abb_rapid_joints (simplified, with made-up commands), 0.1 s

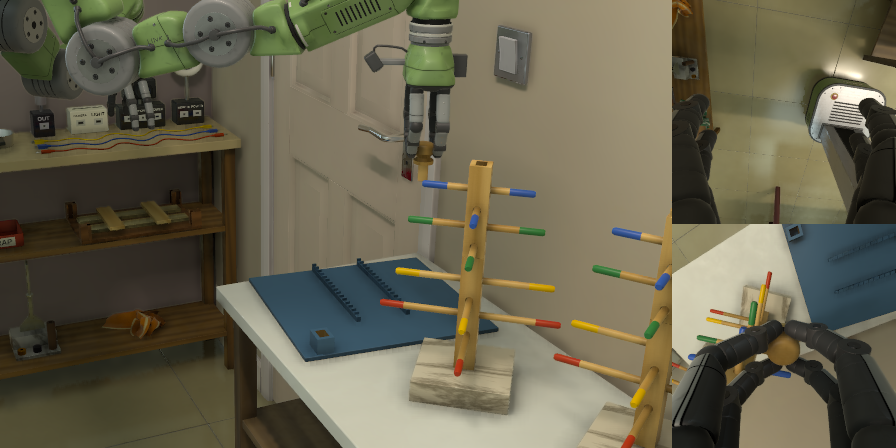R joints 31 24 69 22 116 152 19, 533 -471 350, 0 -1 -100, 40 92 -1, 1, tips 19 -8 145, 18 8 146, -18 8 146, -18 -9 145. L joints 48 -17 54 78 65 -154 114, 332 477 188, 0 0 -100, 13 -99 0, 126, tips 18 74 147, 18 -74 147, -18 -74 147, -18 74 147. Torso joints 830. Base. Camera -152 -1585 712, 41 84 -35, 90 -43 3
T_ROB_R: MoveAbsJ [31.0,23.6,69.3,22.0,115.6,152.4,18.6], v10, fine, tool0;
T_ROB_R: g_MoveTo 0.7;
T_ROB_R: Set_thumb [19.0,-8.2,145.4];
T_ROB_R: Set_index [18.4,8.5,145.6];
T_ROB_R: Set_middle [-18.4,8.3,145.7];
T_ROB_R: Set_ring [-18.4,-9.3,145.5];
T_ROB_L: MoveAbsJ [48.2,-16.6,53.7,78.0,65.0,-153.6,114.5], v10, fine, tool0;
T_ROB_L: g_MoveTo 126.1;
T_ROB_L: Set_thumb [18.4,74.0,146.6];
T_ROB_L: Set_index [18.4,-74.1,146.5];
T_ROB_L: Set_middle [-18.4,-74.1,146.5];
T_ROB_L: Set_ring [-18.4,74.1,146.5];
Set_torso [830.4];
Set_base [0.0,0.0,0.0];

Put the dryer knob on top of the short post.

T_ROB_R: MoveAbsJ [32.9,38.8,59.0,17.5,115.3,152.5,21.0], v800, fine, tool0;
T_ROB_R: g_MoveTo 0.0;
T_ROB_R: Set_thumb [18.4,2.6,140.5];
T_ROB_R: Set_index [18.4,-8.1,137.6];
T_ROB_R: Set_middle [-18.4,-8.6,137.6];
T_ROB_R: Set_ring [-18.4,8.1,137.4];
T_ROB_L: MoveAbsJ [48.2,-16.6,53.7,78.0,65.0,-153.7,114.5], v10, fine, tool0;
Set_base [-0.1,0.1,0.0];
